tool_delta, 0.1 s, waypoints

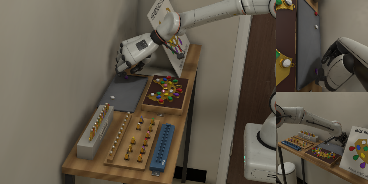R -15 799 1705, -31 84 45, -82 1 -57, 6, tips 24 46 155, 25 87 157, 9 61 105, -14 57 93, -30 56 84. Base. Camera 1685, 2 46 89, 100 -4 0

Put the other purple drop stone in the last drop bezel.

R493496528501494501499t500500500i500498500m500500500r500500499l500500500 B500500500
